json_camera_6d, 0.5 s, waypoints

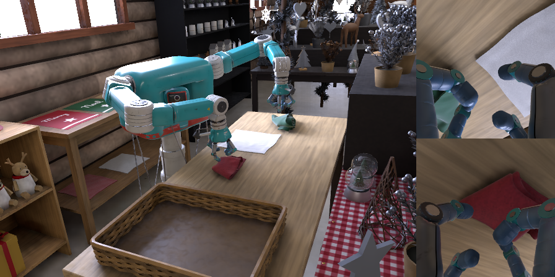R 57 69 1350, 13 89 43, 60 -42 68, 42, tips 0 -27 120, 19 0 91, 0 28 123, -19 0 91. L 350 -141 1666, 7 93 36, -36 36 -86, 37, tips 0 27 120, 19 0 91, 0 -23 123, -19 0 91. Base. Camera 1445, -7 -93 -36
{"right": {"position": [0.057, 0.069, 1.350], "rotation": [-0.786, -0.166, 0.596, 0.603, -0.416, 0.680], "gripper": 0.042, "thumb": [0.000, -0.027, 0.120], "index": [0.019, 0.000, 0.091], "middle": [0.000, 0.028, 0.123], "ring": [-0.019, 0.000, 0.091]}, "left": {"position": [0.350, -0.141, 1.666], "rotation": [0.931, 0.073, -0.357, -0.358, 0.359, -0.862], "gripper": 0.037, "thumb": [0.000, 0.027, 0.120], "index": [0.019, 0.000, 0.091], "middle": [0.000, -0.023, 0.123], "ring": [-0.019, 0.000, 0.091]}, "base": [0.000, 0.000, 0.000]}

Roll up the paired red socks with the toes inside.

{"right": {"position": [0.064, 0.132, 1.367], "rotation": [-0.775, -0.175, 0.608, 0.607, -0.474, 0.637], "gripper": 0.042, "thumb": [0.000, -0.027, 0.120], "index": [0.019, 0.000, 0.091], "middle": [0.000, 0.028, 0.123], "ring": [-0.019, 0.000, 0.091]}, "left": {"position": [0.350, -0.141, 1.666], "rotation": [0.931, 0.073, -0.357, -0.358, 0.359, -0.862], "gripper": 0.037, "thumb": [0.000, 0.027, 0.120], "index": [0.019, 0.000, 0.091], "middle": [0.000, -0.023, 0.123], "ring": [-0.020, 0.000, 0.091]}, "base": [0.000, 0.000, 0.000]}
